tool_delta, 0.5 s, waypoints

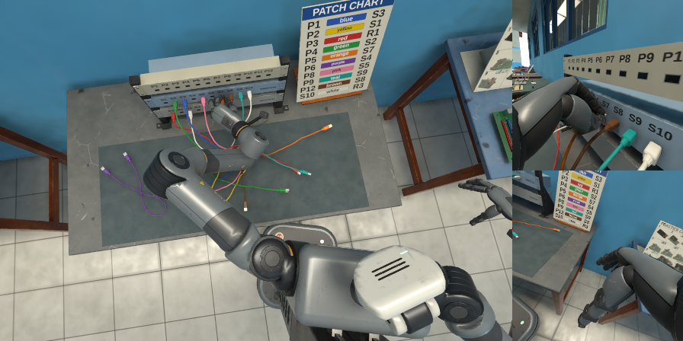R 673 971 105, -30 95 -4, -7 2 100, 96, tips 17 -13 122, 29 106 123, 6 107 125, -18 107 121. L -120 989 470, -14 59 79, 89 43 -17, 1, tips 17 -36 123, 24 -50 123, 6 -58 124, -14 -43 56. Base. Camera 1196, 0 98 21, 100 0 0

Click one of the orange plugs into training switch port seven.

R500502501500500500500t500500500i500500500m500500500r500500500 L501500503500500500507t500504500i500496500m500496500r500501500 B500500500
